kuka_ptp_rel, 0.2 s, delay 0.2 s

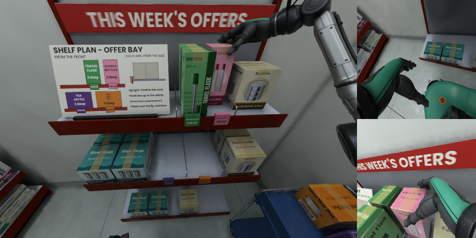R joints 78 39 -32 75 85 -69 35, 619 -174 1372, 9 78 -62, 98 4 19, 96, tips 15 -14 122, 21 108 123, 4 107 126, -12 106 122, -28 107 100. L joints -33 38 -30 98 -20 -44 113, 165 257 626, -4 -31 -95, -65 -71 26, 96, tips 15 12 123, 21 -106 124, 4 -106 125, -12 -107 122, -28 -104 102. Torso joints 356. Base. Head 0 36. Camera 101 0 1427, 79 0 -61, 0 -100 0

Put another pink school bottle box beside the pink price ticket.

R: PTP_REL {A1 3.66, A2 1.21, A3 0.24, A4 -1.99, A5 -1.86, A6 -2.09, A7 1.98}
L: PTP_REL {A1 0.01, A2 -0.02, A3 -0.01, A4 0.02, A5 -0.01, A6 -0.06, A7 -0.02}
